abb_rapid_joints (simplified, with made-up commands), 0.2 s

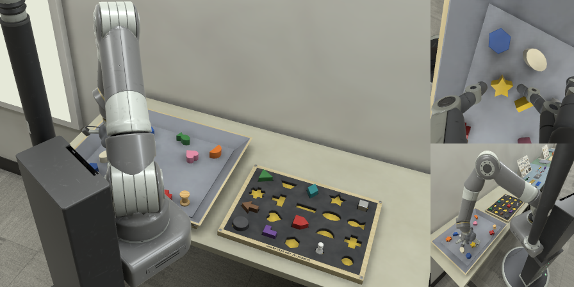R joints -59 44 7 111 -21 28 25, 276 463 860, 2 3 -100, 70 71 3, 62, tips 0 -44 176, 30 125 157, 0 42 178, -30 119 162. Torso joints 839. Base. Camera -369 -734 2042, 52 57 -64, 75 -66 2
MoveAbsJ [-59.2,44.5,7.2,110.6,-20.8,27.7,24.5], v10, fine, tool0;
g_MoveTo 62.1;
Set_thumb [0.0,-43.8,175.7];
Set_index [30.3,124.5,157.0];
Set_middle [0.0,41.6,178.2];
Set_ring [-30.3,118.9,162.0];
Set_torso [839.4];
Set_base [0.0,0.0,0.0];

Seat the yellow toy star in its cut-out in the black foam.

MoveAbsJ [-59.6,45.9,6.8,110.3,-20.7,26.3,25.2], v80, fine, tool0;
g_MoveTo 52.4;
Set_thumb [0.0,-39.4,175.8];
Set_middle [0.0,37.1,178.2];
Set_ring [-30.3,124.5,156.4];
